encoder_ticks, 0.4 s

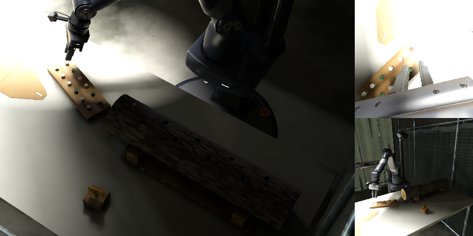R joints 44 38 80 0 43 2, 463 -390 98, 24 -24 -94, -72 -70 -1, 24. Torso joints 429. Base. Camera 1346 561 1519, -50 -28 -82, -55 84 5
2549,2480,2953,2047,2533,2069,24,429,0,0,2048

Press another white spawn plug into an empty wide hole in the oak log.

2572,2528,2943,2056,2492,2040,24,430,0,0,2048
